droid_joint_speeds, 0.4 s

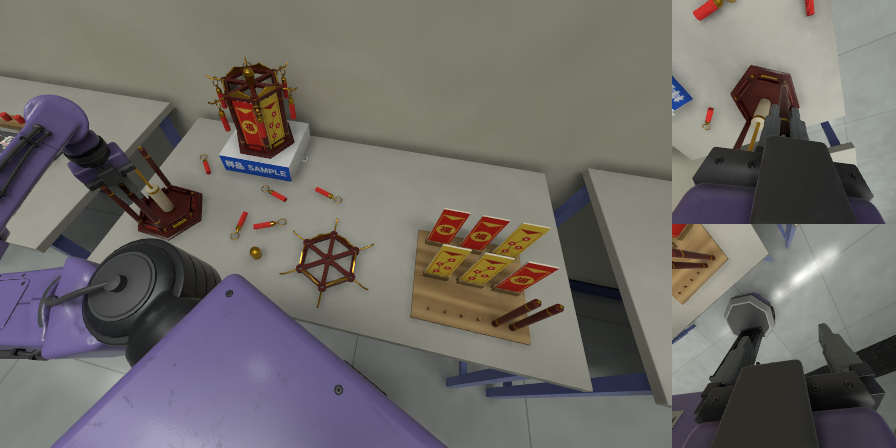R joints 135 100 75 125 -6 -162 102, 330 -419 354, 0 0 -100, 0 -100 0, 94. L joints 100 136 84 101 -60 -113 -96, 142 684 185, 0 0 -100, -99 14 0, 15. Torso joints 807. Base. Head 37 57. Camera 105 42 709, 43 33 -84, 61 -80 0

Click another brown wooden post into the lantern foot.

[0.00, 0.00, 0.00, 0.00, 0.00, 0.00, 0.00, 0.00, 0.02, 0.00, -0.04, -0.01, -0.04, 0.04, -0.03, 1.00, 0.000, 0.000, 0.000, 0.000, 0.00, 0.00]
